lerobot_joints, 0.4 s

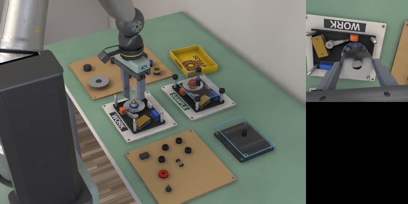R joints 38 30 -26 126 26 30 -6, 238 -354 873, 0 0 -100, 98 19 0, 63. Torso joints 527. Base. Camera -770 95 1657, 71 -36 -60, -46 -89 -2
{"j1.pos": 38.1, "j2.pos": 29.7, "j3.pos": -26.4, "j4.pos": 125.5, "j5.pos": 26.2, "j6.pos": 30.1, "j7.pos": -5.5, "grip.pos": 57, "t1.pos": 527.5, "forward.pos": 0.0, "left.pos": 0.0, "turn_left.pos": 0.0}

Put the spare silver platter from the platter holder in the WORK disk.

{"j1.pos": 40.1, "j2.pos": 31.5, "j3.pos": -24.7, "j4.pos": 126.3, "j5.pos": 27.8, "j6.pos": 27.6, "j7.pos": -7.7, "grip.pos": 50, "t1.pos": 527.5, "forward.pos": 0.0, "left.pos": 0.0, "turn_left.pos": 0.0}
